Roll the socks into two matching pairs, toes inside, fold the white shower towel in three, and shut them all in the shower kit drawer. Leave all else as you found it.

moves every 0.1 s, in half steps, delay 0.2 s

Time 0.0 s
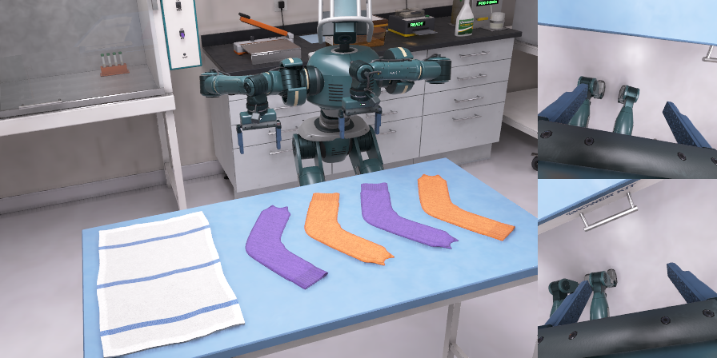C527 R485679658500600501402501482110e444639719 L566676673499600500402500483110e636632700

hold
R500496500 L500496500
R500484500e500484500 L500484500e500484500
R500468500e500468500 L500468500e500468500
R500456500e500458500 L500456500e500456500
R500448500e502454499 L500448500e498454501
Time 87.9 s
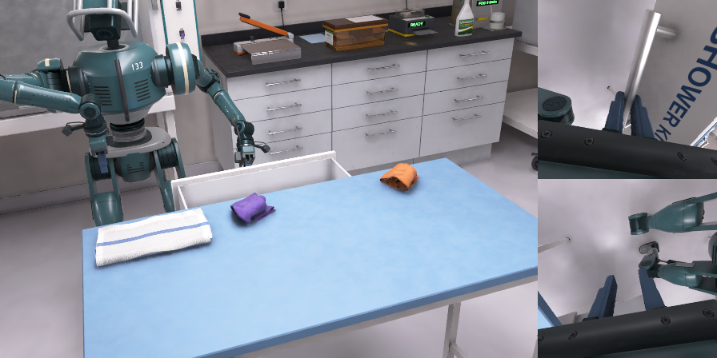C527 R360679642495599517473483595033e293600621 L469731704506574433522433429011e426659796

hold
L495496513504500498510e481498502
R499500498500500500503 L494488520504500498521e466498502
R502500486497500499500 L500464533e442498502
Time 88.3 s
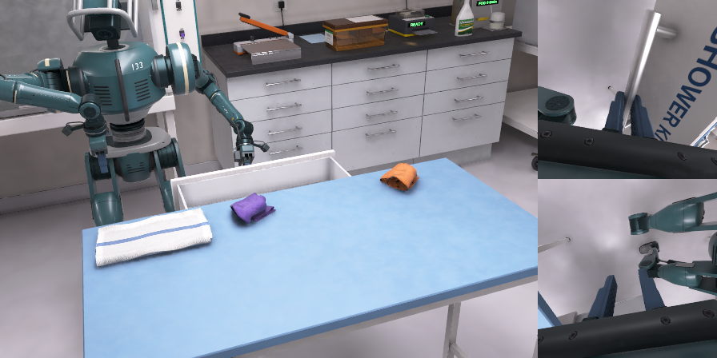C527 R360679642495599517473483595033e293600621 L469731704506574433523433429011e425659795

R507502473 L512442536502500499513e433504497
R512504464497500499500 L537418529e453520488
R511504462496500500505 L560398517e488538479
R510502460496500500500 L573390502502500499500e526556471
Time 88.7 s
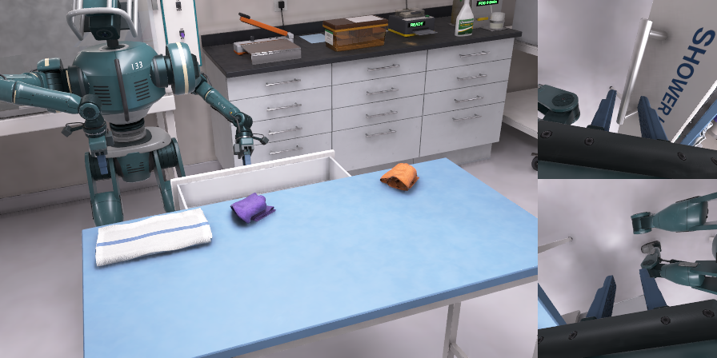C527 R362680637496599515473484595036e293601620 L472720712506575434522434428033e413660795

R513502457495500498500 L574392484504500498507e558570458
R514504454495500498500 L559418442509496496500e591574443
R513504452495500498505 L541444402515494495505e622552445
R513506450496500500500 L523466377520492495500e644526444
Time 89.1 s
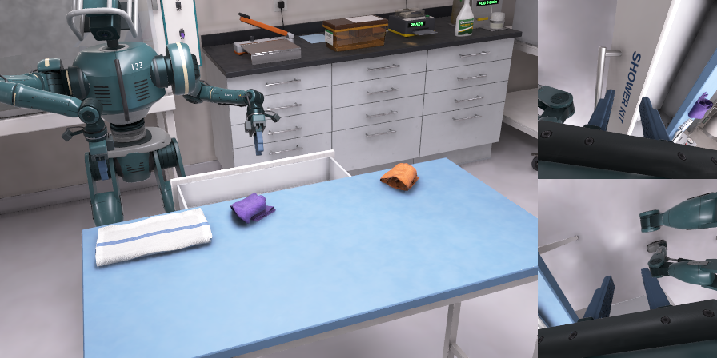C527 R364680629497599512473488595041e295602620 L485700710507576436522436426040e424674786

R513504450496502500503 L509478371520492495506e654506432
R515504451495502498500 L497482367520494495500e656494414
R513504452495500498503 L483480371519496498505e651478397
R512504455495500498500 L472478381518496501500
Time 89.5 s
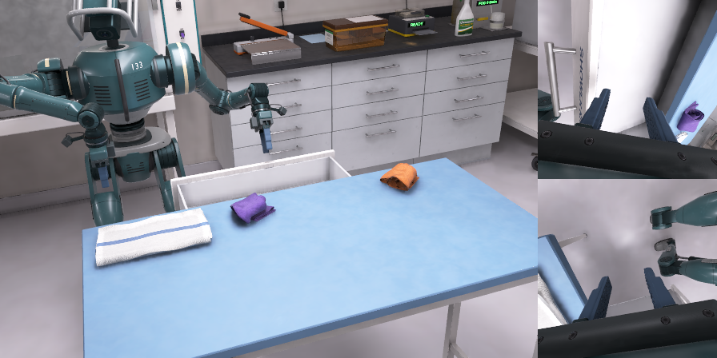C527 R367681619497600509474491596049e298603619 L489694684512584448524447419051e457676772

R511504457495500498503 L467478392516498502504
R511502462495500498500 L465480408512498503500
R510502469 L465482423511500504500e571442411
R508502474497500499500 L468486435509500505500e550452416
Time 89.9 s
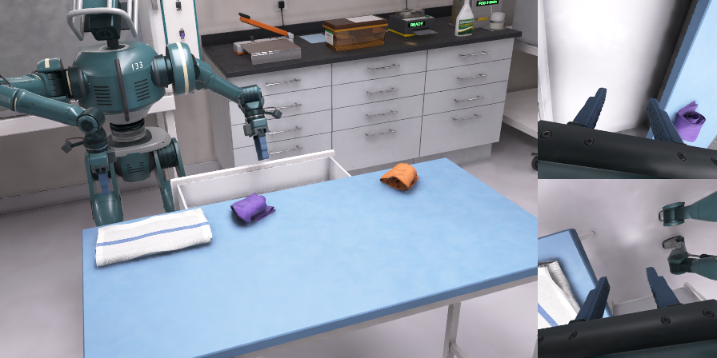C527 R370682608499600505473495596055e300605618 L483689658513591461526459413060e483666749

R506502475497500499503 L469486437509500505505e524486408
R508502470496500500500 L464484426510500507500e495528383
R510504465496500500500 L457482414511500506500e477536363
R510504460496500500503 L452478403513502505504e474516356
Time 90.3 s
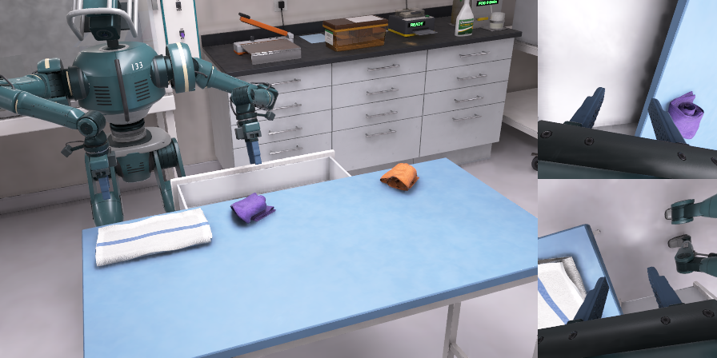C527 R372683602499600503473497596058e303606617 L477685643511594468528466410065e489663728

R511504456495502498500 L444476396513502505500e481474357
R514504454495500498503 L436478393513502505500e483448365
R515504451495500498500 L427486397513500505500e478438378
R513504452495500498503 L421498408513502505500e470438395
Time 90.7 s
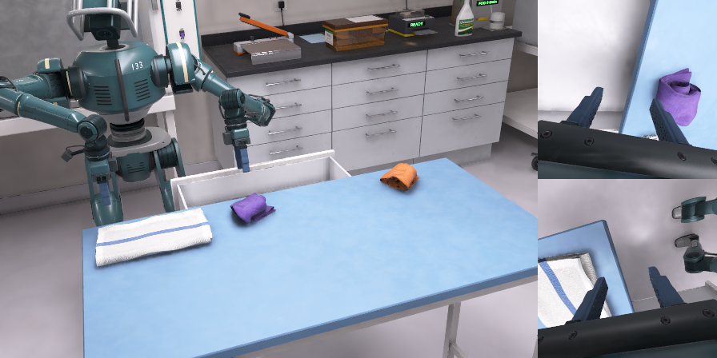C527 R374683594500600500474500597064e306608616 L467681625508597477528476407069e484660698

R512502455495500498500 L419506418511502504500e458452407
R511502457496500500500 L416512422509502505500e441472415
R512504464496500500500 L412516426509502505500
R511502466495500498504 L416516431508502503500
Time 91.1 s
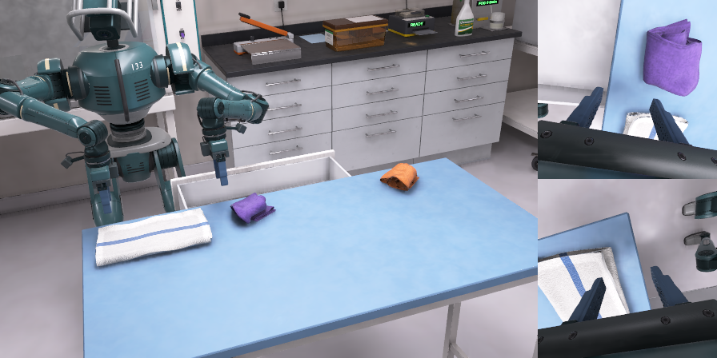C527 R378684583501600496474504596067e311610616 L449682604505599488527487405069e475649676

R509502467 L427512441506502504500
R507502473497502499500 L447510456503502503500
R505502487 L474506477
L492502493
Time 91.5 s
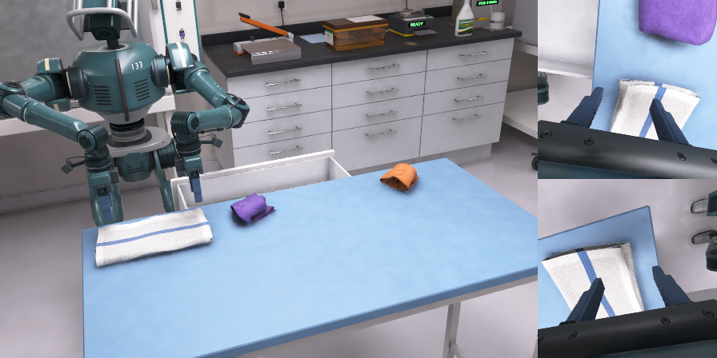C527 R380685577502600494474506596071e315612615 L434684591503600494526493404069e460646663

hold
hold
R498522496497498499500 L497524499
R500546496 L496546495498498501500
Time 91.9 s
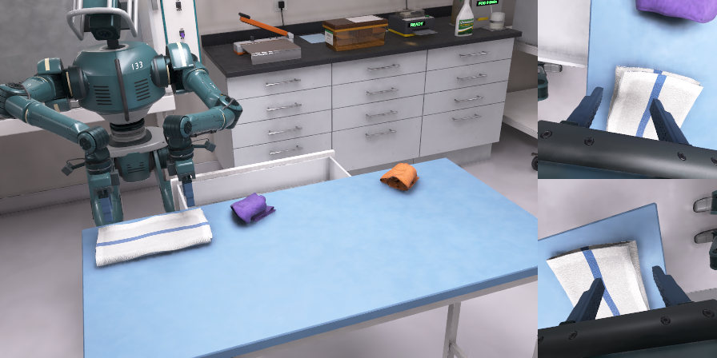C527 R380685576502600493475507596071e315612615 L433684590503600493526493404069e459646662

R500558496498498501500 L496558495
R500552496 L498552496497498499500
R499544498 L499544498497500499500
R499534498499500498486 L500536500500500500487
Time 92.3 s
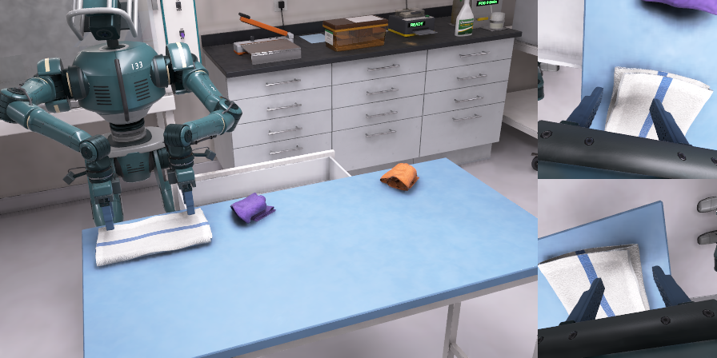C527 R380695575502600492473508596071e317617615 L432695589503600492527492404069e458651663

R501520497 L501520497500500500500
R501508493500500500472 L503508492500500500474
R503506492 L503506492
R503508492503500501490 L503506492502500499490
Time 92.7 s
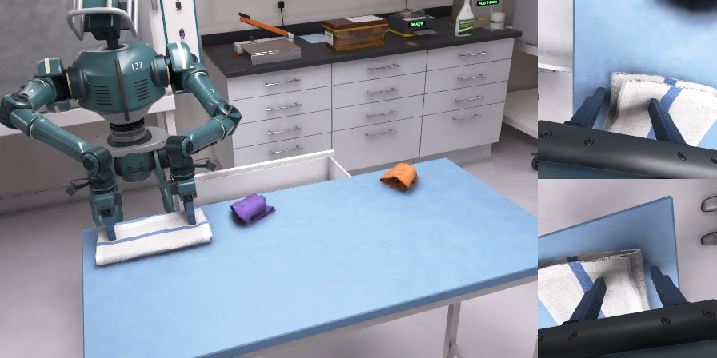C527 R380699575503600491473509596057e317620615 L432699589503600491527491404055e457652663

R501508493503500501490 L503508492502500499490
R503508492503500501490 L504508489503500501490
R502508490501500502490 L505510491503500501490
R501510493503500501490 L505510491502500499490
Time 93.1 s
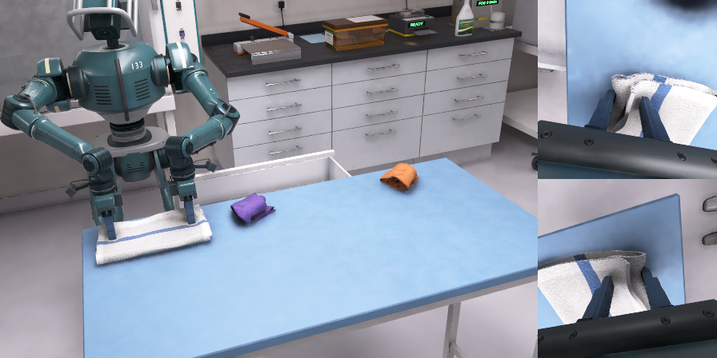C527 R381699573503600491473509596036e319621615 L432699587503600491527490404031e456651662

R502510490502500499490 L505510491502500499490
R503512492503500501490 L505512491503500501490
R501510493501500502490 L504512494503500501492
R500508496503498501492 L505508496502500499493
